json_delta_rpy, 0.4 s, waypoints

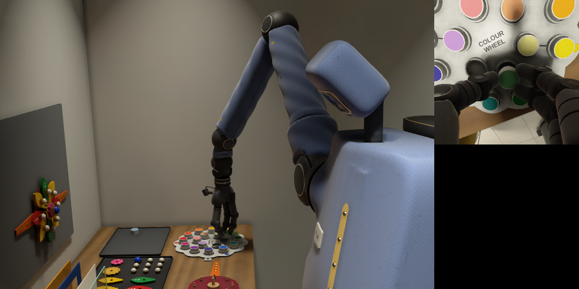R 251 -786 54, 0 -1 -100, -66 -75 0, 20, tips 0 -21 176, 15 21 178, -15 21 178. Base. Camera 522 941 707, -14 -97 -18, -99 15 -4

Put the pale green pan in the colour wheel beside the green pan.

{"arm": {"position": {"x": 2.3, "y": 1.7, "z": -16.0}, "rotation": {"roll": 0.3, "pitch": 0.0, "yaw": 0.5}, "grip": 0.04, "thumb": {"thumb_x": 0.0, "thumb_y": 7.8, "thumb_z": -2.8}, "index": {"index_x": 0.0, "index_y": -5.4, "index_z": -1.2}, "middle": {"middle_x": 0.0, "middle_y": -5.7, "middle_z": -1.8}}, "base": {"forward": 0.1, "left": 0.0, "turn_left": 0.0}}
